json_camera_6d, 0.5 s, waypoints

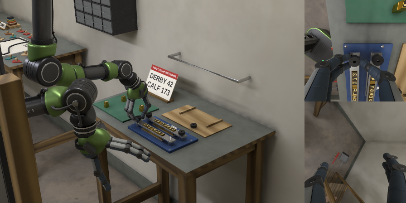R -70 182 1213, 70 68 22, 71 -61 -37, 126, tips 0 -75 146, 12 74 147, -12 74 147. L -56 62 1919, 4 91 41, 85 -25 47, 18, tips 0 17 145, 12 -18 146, -12 -16 146. Base. Camera 888, -4 -91 -41
{"right": {"position": [-0.070, 0.182, 1.213], "rotation": [0.117, -0.411, 0.904, 0.706, -0.606, -0.366], "gripper": 0.126, "thumb": [0.000, -0.075, 0.146], "index": [0.012, 0.074, 0.147], "middle": [-0.012, 0.074, 0.147]}, "left": {"position": [-0.056, 0.062, 1.919], "rotation": [-0.528, -0.330, 0.782, 0.848, -0.249, 0.467], "gripper": 0.018, "thumb": [0.000, 0.017, 0.145], "index": [0.012, -0.018, 0.146], "middle": [-0.012, -0.016, 0.146]}, "base": [0.000, 0.000, 0.000]}

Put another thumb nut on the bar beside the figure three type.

{"right": {"position": [-0.070, 0.182, 1.213], "rotation": [0.117, -0.411, 0.904, 0.706, -0.606, -0.366], "gripper": 0.126, "thumb": [0.000, -0.075, 0.146], "index": [0.012, 0.074, 0.147], "middle": [-0.012, 0.074, 0.147]}, "left": {"position": [-0.058, 0.063, 1.919], "rotation": [-0.192, -0.392, 0.900, 0.981, -0.112, 0.161], "gripper": 0.001, "thumb": [0.000, -0.001, 0.138], "index": [0.012, -0.003, 0.140], "middle": [-0.012, -0.003, 0.141]}, "base": [0.000, 0.000, 0.000]}
